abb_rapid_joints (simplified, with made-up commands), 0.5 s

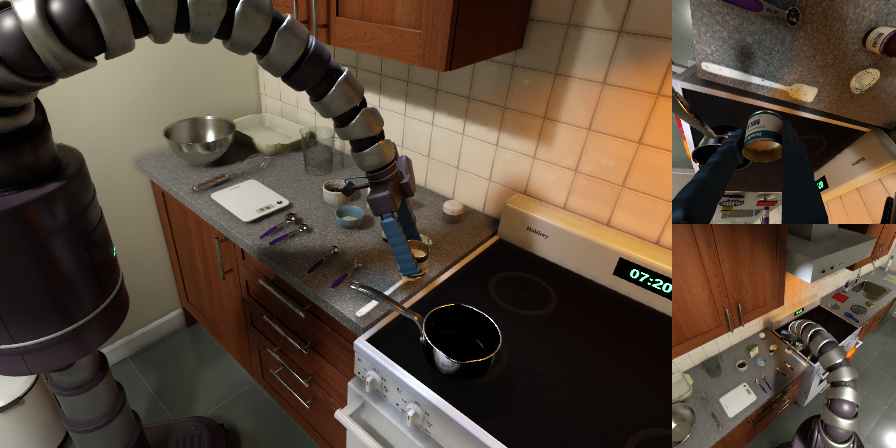R joints 25 23 -21 14 -10 10 54, 761 -63 100, 39 -20 -90, 48 88 1, 59. Torso joints 357. Camera 430 -802 688, 17 82 -55, 98 -21 0
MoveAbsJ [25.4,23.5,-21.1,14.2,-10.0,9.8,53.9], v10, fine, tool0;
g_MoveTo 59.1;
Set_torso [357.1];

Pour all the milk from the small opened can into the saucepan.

MoveAbsJ [26.0,25.8,-18.0,9.4,-19.6,16.8,70.7], v200, fine, tool0;
g_MoveTo 49.7;
